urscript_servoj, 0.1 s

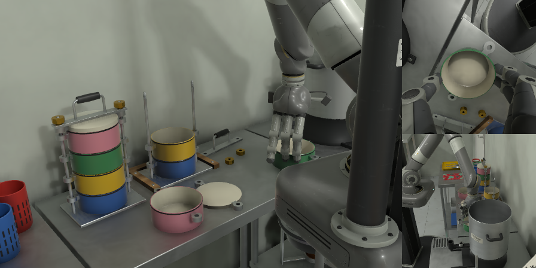R joints -31 35 -53 122 29 51 162, 489 -110 57, 0 0 -100, -69 72 0, 112, tips 0 -70 177, 30 61 179, 0 65 178, -30 114 166. Torso joints 673. Camera -450 570 559, 85 -37 -38, -41 -91 -4
servoj([-0.5368, 0.6181, -0.9299, 2.1359, 0.5116, 0.8815, 2.8303])
rq_move(68)
set_thumb([0.000, -0.070, 0.177])
set_index([0.030, 0.061, 0.179])
set_middle([0.000, 0.065, 0.178])
set_ring([-0.030, 0.114, 0.166])
set_torso([0.673])

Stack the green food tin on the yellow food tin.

servoj([-0.6094, 0.6108, -1.0215, 2.1315, 0.4876, 0.9480, 2.7702])
rq_move(92)
set_thumb([0.000, -0.050, 0.177])
set_index([0.030, 0.047, 0.178])
set_middle([0.000, 0.046, 0.178])
set_ring([-0.030, 0.108, 0.170])
